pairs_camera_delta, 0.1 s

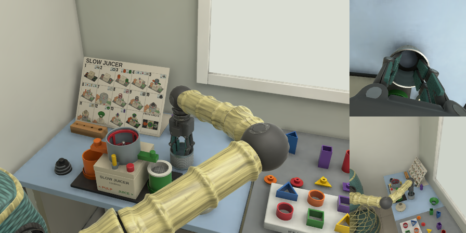R 27 131 1425, 1 85 52, 87 24 -42, 45. Base. Camera 926, -1 -85 -53

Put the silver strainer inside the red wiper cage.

position x=-1 y=-12 z=-9 rotation rx=+0.0 ry=+0.1 rz=+0.0 grip=+1 | base forward=+0 left=+0 turn_left=+0.0
